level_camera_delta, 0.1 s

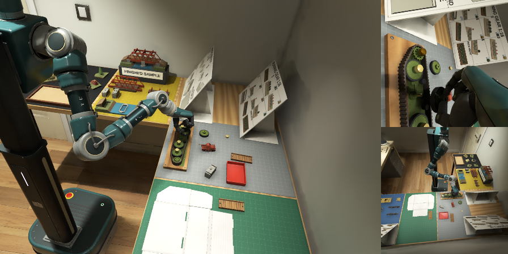R 46 750 881, 30 91 -29, 77 -5 63, 5, tips 18 32 106, 18 59 108, 7 44 67, -10 42 59, -22 41 54. Base. Camera 826, 5 63 77, 100 -9 0

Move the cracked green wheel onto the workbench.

R532499464500490500496t499501499i501496498m500500500r500500500l500500500 B500500500
